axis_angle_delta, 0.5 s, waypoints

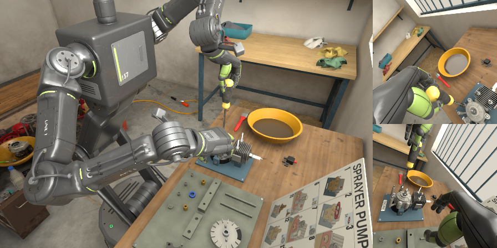R 477 -141 1012, -3 33 -94, 49 83 27, 46, tips 15 16 124, 23 77 125, 6 77 125, -10 40 66, -21 39 59. L 425 76 1104, -1 0 -100, -32 -95 0, 21, tips 15 -29 124, 21 -67 126, 3 -65 125, -12 -59 121, -27 -61 109. Base. Camera 651 -596 1476, -40 70 -60, 87 48 -2

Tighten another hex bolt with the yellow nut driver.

right position: 0.0 0.0 0.0; thumb: 0.0 0.0 0.0; index: -0.1 0.0 0.0; middle: 0.0 0.0 0.0; ring: 0.0 0.0 0.0; little: 0.0 0.0 -0.1
left position: -0.1 -0.1 -0.1; rotation: -0.01 0.00 -1.00 57.2; gripper: 0.7; thumb: 0.5 -3.9 -1.9; index: -0.1 2.5 -1.0; middle: 0.1 1.4 -0.6; ring: 0.0 -0.1 0.0; little: 0.0 0.0 0.0
base: 0.0 0.0 0.0
